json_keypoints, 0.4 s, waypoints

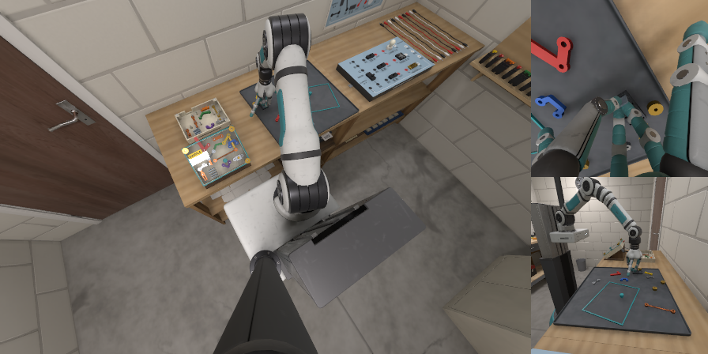R 637 -226 35, 0 0 -100, 100 3 0, 3, tips 0 -8 148, 112 -36 130, 7 7 150, -7 8 152, -113 -37 129. Base. Camera -9 157 825, 31 -19 -93, -51 -86 0
{"arm": {"points": [636.9, -226.0, 154.7, 625.7, -226.2, 34.6, 648.6, -225.6, 34.7], "thumb": [0.0, -8.4, 148.1], "index": [111.9, -36.2, 130.1], "middle": [6.6, 7.5, 150.4], "ring": [-6.6, 7.6, 151.7], "little": [-113.0, -36.7, 128.9]}, "base": [0.0, 0.0, 0.000]}

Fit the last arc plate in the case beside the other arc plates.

{"arm": {"points": [638.7, -213.9, 188.2, 626.4, -214.1, 68.1, 651.4, -213.4, 68.2], "thumb": [0.0, 10.4, 133.4], "index": [103.8, -34.0, 137.2], "middle": [-5.7, -7.8, 135.0], "ring": [6.1, -9.0, 134.0], "little": [-104.4, -33.9, 136.5]}, "base": [-0.1, -0.2, 0.000]}
